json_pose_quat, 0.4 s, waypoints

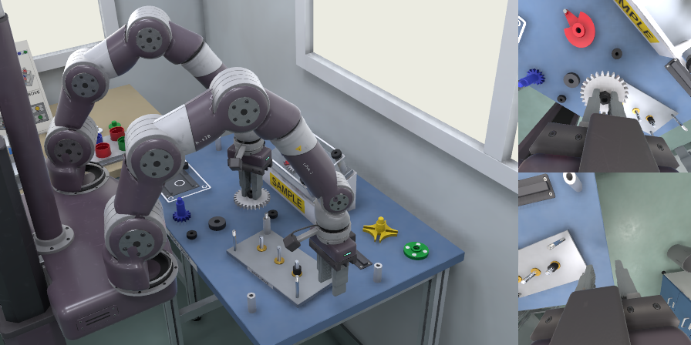R 412 -306 86, 0 0 -100, 0 -100 0, 39. L 420 33 117, 0 1 -100, 50 -87 -1, 19. Base. Camera -193 -1113 998, 41 74 -54, 86 -51 -4
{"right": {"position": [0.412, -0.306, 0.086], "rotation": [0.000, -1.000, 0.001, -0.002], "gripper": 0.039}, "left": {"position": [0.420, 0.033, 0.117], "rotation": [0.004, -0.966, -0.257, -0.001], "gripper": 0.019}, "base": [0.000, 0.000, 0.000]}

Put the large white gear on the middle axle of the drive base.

{"left": {"position": [0.396, -0.118, 0.100], "rotation": [-0.003, -0.943, -0.332, 0.000], "gripper": 0.000}}
